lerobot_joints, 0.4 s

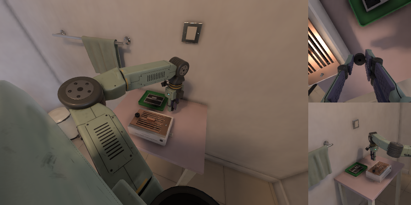R joints -86 109 88 106 72 86 -100, 638 248 101, 1 1 -100, 98 -17 1, 25. Torso joints 581. Base. Camera 222 51 556, 58 45 -68, 62 -79 0
{"j1.pos": -85.9, "j2.pos": 108.9, "j3.pos": 88.1, "j4.pos": 106.0, "j5.pos": 71.8, "j6.pos": 86.2, "j7.pos": -99.8, "grip.pos": 21, "t1.pos": 580.7, "forward.pos": 0.0, "left.pos": 0.0, "turn_left.pos": 0.0}

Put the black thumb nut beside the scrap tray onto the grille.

{"j1.pos": -96.2, "j2.pos": 110.0, "j3.pos": 80.0, "j4.pos": 118.0, "j5.pos": 68.1, "j6.pos": 89.1, "j7.pos": -140.8, "grip.pos": 18, "t1.pos": 581.7, "forward.pos": 0.0, "left.pos": 0.0, "turn_left.pos": 0.0}
